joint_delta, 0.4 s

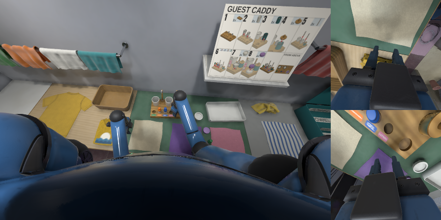R joints -22 12 95 0 -107 -28, 475 -53 143, 0 0 -100, 77 -63 0, 34. L joints 16 -15 121 0 -106 -106, 328 284 126, 0 -1 -100, -100 0 0, 41. Torso joints 794. Base. Camera 94 4 901, 47 3 -88, 7 -100 0

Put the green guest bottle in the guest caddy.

R555423601502475607500 B500500500
